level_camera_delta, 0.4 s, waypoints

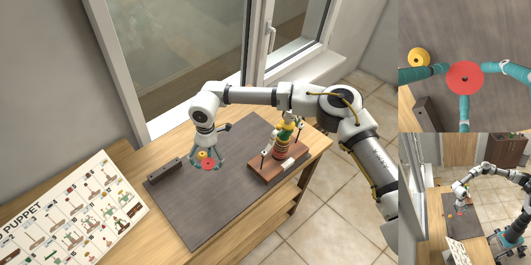R -27 851 566, 0 100 0, -16 0 -99, 52, tips 0 -32 199, 28 16 199, -28 16 199. Base. Camera 950, -5 76 65, 100 7 0

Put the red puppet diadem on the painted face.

R622358527500519499485t500502500i497499499m502499499 B500500500
